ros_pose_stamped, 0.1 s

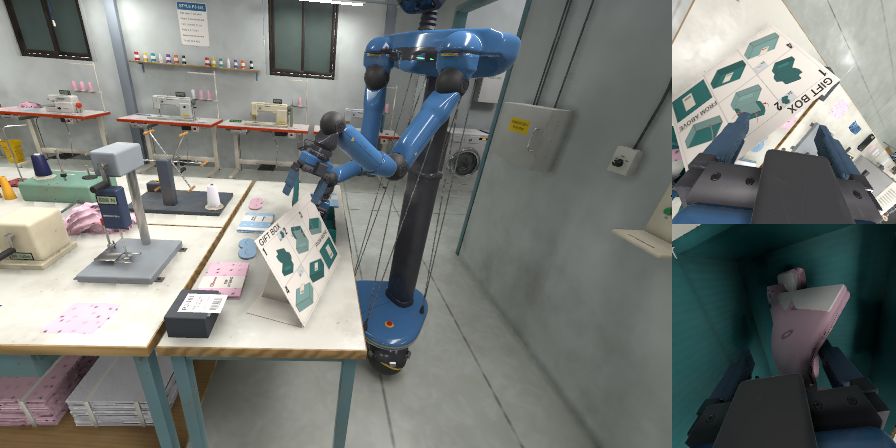R 453 -121 855, 29 -17 -94, -82 46 -34, 91. L 688 247 1150, 42 -1 -91, 91 1 42, 94. Base. Camera 1079 1027 1487, -50 -75 -44, -85 53 7
right_pose: {position: {x: 0.4531, y: -0.1215, z: 0.8550}, orientation: {x: -0.495, y: 0.852, z: -0.150, w: 0.085}}
right_gripper: {position: 0.0914}
left_pose: {position: {x: 0.6878, y: 0.2467, z: 1.1499}, orientation: {x: 0.690, y: 0.692, z: 0.146, w: 0.156}}
left_gripper: {position: 0.0940}
base: {forward: 0.0000, left: 0.0000, turn_left: 0.000}

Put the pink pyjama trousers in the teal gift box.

right_pose: {position: {x: 0.4514, y: -0.1209, z: 0.8561}, orientation: {x: -0.495, y: 0.852, z: -0.147, w: 0.085}}
right_gripper: {position: 0.0940}
left_pose: {position: {x: 0.6859, y: 0.2464, z: 1.1512}, orientation: {x: 0.689, y: 0.692, z: 0.147, w: 0.156}}
base: {forward: 0.0004, left: -0.0001, turn_left: 0.000}
